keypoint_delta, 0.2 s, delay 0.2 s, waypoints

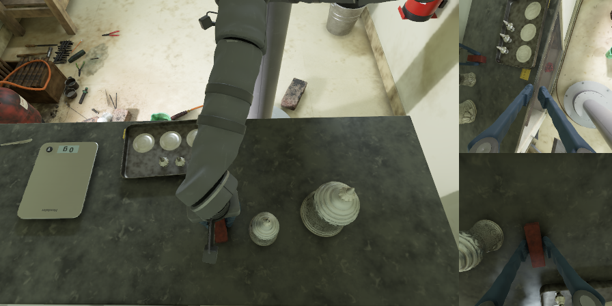R -52 643 134, 0 100 0, -99 0 -15, 29. L -23 570 485, -23 88 -42, -12 40 91, 12. Camera 1523, -4 90 44, 100 4 0

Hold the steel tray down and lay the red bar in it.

R500470500496500499504500501 L499502493498500502498500502
